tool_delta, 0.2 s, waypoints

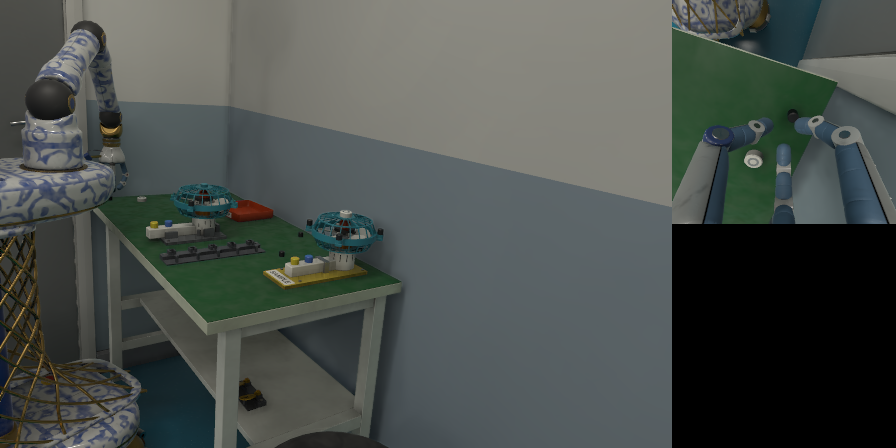R -772 457 1874, 0 100 0, -38 0 92, 30, tips 0 -23 146, 20 11 146, -20 11 146. Base. Camera 509, 2 27 96, 100 -9 0

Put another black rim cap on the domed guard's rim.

R509509505500500495499t500500500i500500500m500500500 B500500500
